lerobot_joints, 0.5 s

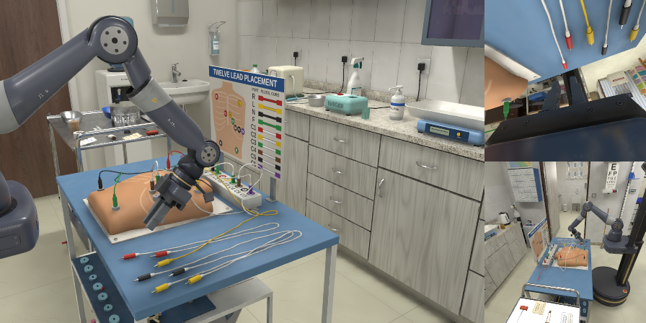R joints 11 66 74 -3 83 -2, 418 -79 86, -67 7 -74, -12 -99 1, 21. Torso joints 577. Base. Camera 110 -986 563, 51 80 -32, 84 -54 -1
{"j1.pos": 10.6, "j2.pos": 66.2, "j3.pos": 73.5, "j4.pos": -3.1, "j5.pos": 82.6, "j6.pos": -1.8, "grip.pos": 19, "t1.pos": 577.5, "forward.pos": 0.0, "left.pos": 0.0, "turn_left.pos": 0.0}

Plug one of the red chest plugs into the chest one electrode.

{"j1.pos": 12.3, "j2.pos": 72.1, "j3.pos": 70.3, "j4.pos": -2.7, "j5.pos": 85.2, "j6.pos": -2.7, "grip.pos": 19, "t1.pos": 577.5, "forward.pos": 0.0, "left.pos": 0.2, "turn_left.pos": 0.0}
